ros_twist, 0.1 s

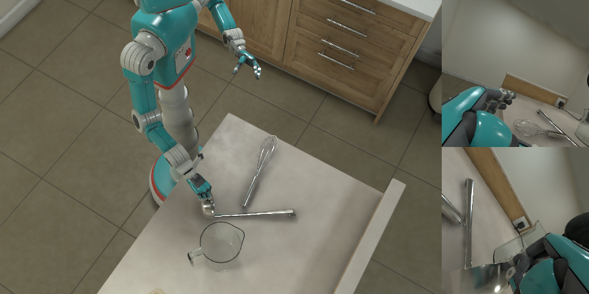R 373 -325 999, 36 -18 -92, 91 -17 39, 0, tips 14 29 53, 12 31 82, 4 29 49, -6 26 44, -14 26 40. L 259 88 1076, 31 -94 -12, -95 -30 -13, 63, tips 10 8 81, 14 -69 82, 3 -70 83, -8 -70 80, -19 -69 68. Camera 718 -771 2390, -26 39 -88, 85 53 -1

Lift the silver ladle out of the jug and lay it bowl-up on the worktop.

right_twist: {linear: {x: 0.023, y: -0.040, z: 0.003}, angular: {x: 0.00, y: 0.00, z: 0.00}}
right_gripper: {position: 0.000}
right_thumb: {thumb_x: 0.000, thumb_y: 0.000, thumb_z: 0.000}
right_index: {index_x: 0.000, index_y: 0.000, index_z: 0.000}
right_middle: {middle_x: 0.000, middle_y: 0.000, middle_z: 0.000}
right_ring: {ring_x: 0.000, ring_y: 0.000, ring_z: 0.000}
right_little: {little_x: 0.000, little_y: 0.000, little_z: 0.000}
left_twist: {linear: {x: 0.004, y: -0.003, z: -0.001}, angular: {x: 0.00, y: 0.00, z: 0.00}}
left_gripper: {position: 0.063}
left_thumb: {thumb_x: 0.000, thumb_y: 0.000, thumb_z: 0.000}
left_index: {index_x: 0.000, index_y: 0.000, index_z: 0.000}
left_middle: {middle_x: 0.000, middle_y: 0.000, middle_z: 0.000}
left_ring: {ring_x: 0.000, ring_y: 0.000, ring_z: 0.000}
left_little: {little_x: 0.000, little_y: 0.000, little_z: 0.000}
